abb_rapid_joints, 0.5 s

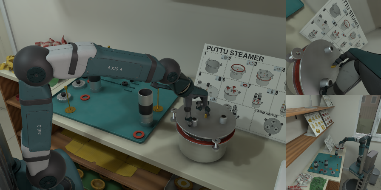R joints 6 0 110 30 -23, 564 -50 157, 7 -24 -97, 98 21 1, 46, tips 15 5 124, 15 88 126, 6 45 62. Torso joints 474. Base. Camera 60 -690 781, 35 75 -56, 90 -43 -2
MoveAbsJ [5.7,0.2,109.8,30.0,-22.7], vmax, fine, tool0;
g_MoveTo 46.0;
Set_thumb [15.1,5.3,124.4];
Set_index [15.0,87.9,125.6];
Set_middle [6.4,44.8,62.5];
Set_torso [474.2];
Set_base [0.0,0.0,0.0];

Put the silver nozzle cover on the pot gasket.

MoveAbsJ [5.3,0.0,110.9,28.8,-22.4], vmax, fine, tool0;
g_MoveTo 30.6;
Set_thumb [16.1,28.0,123.1];
Set_index [16.3,66.2,124.1];
Set_middle [6.4,44.8,62.4];
